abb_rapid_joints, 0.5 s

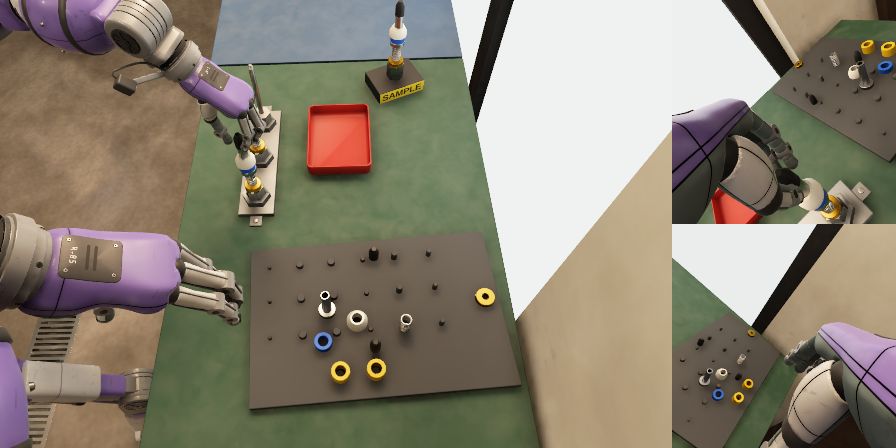R joints 135 30 -65 118 -96 111 -97, 417 -46 381, 0 0 -100, 100 0 0, 96, tips 15 -12 123, 21 106 124, 4 106 125, -13 107 122. L joints 143 84 -114 117 89 -56 9, 467 316 188, 0 0 -100, -91 41 0, 18, tips 17 -31 125, 25 -63 126, 6 -63 126, -10 -43 56. Torso joints 438. Base. Camera 560 -245 806, 6 51 -86, 98 -17 -4
T_ROB_R: MoveAbsJ [135.2,30.1,-65.0,117.8,-96.1,110.8,-96.7], vmax, fine, tool0;
T_ROB_R: g_MoveTo 96.0;
T_ROB_R: Set_thumb [14.9,-12.0,123.1];
T_ROB_R: Set_index [21.1,105.6,124.2];
T_ROB_R: Set_middle [4.0,106.3,125.3];
T_ROB_R: Set_ring [-12.5,106.7,121.6];
T_ROB_L: MoveAbsJ [143.3,84.2,-113.9,116.7,88.7,-56.0,9.1], vmax, fine, tool0;
T_ROB_L: g_MoveTo 17.6;
T_ROB_L: Set_thumb [16.7,-30.5,125.1];
T_ROB_L: Set_index [24.7,-62.9,126.2];
T_ROB_L: Set_middle [5.6,-63.4,125.8];
T_ROB_L: Set_ring [-10.3,-42.7,56.1];
Set_torso [437.6];
Set_base [0.0,0.0,0.0];

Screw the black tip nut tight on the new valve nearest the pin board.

T_ROB_L: MoveAbsJ [143.2,84.5,-113.5,119.0,83.2,-56.8,18.4], vmax, fine, tool0;
T_ROB_L: g_MoveTo 23.3;
T_ROB_L: Set_thumb [15.1,-27.7,124.4];
T_ROB_L: Set_index [24.0,-65.8,125.3];
T_ROB_L: Set_middle [6.6,-66.7,125.5];
T_ROB_L: Set_ring [-10.3,-40.2,65.2];
